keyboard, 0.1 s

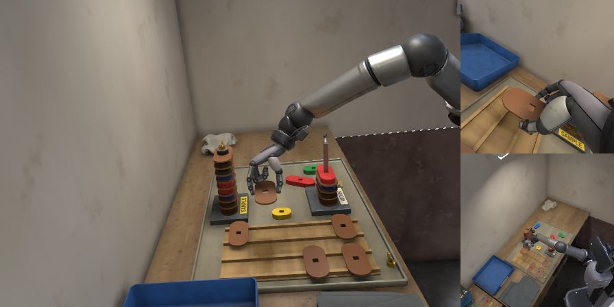R 34 451 848, -3 91 -41, -100 -1 6, 32, tips 13 9 104, 12 69 105, 5 37 54, -8 35 49. Base. Camera 622, -4 38 92, 99 11 0

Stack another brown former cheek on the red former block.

> d14 r12 w14 x15
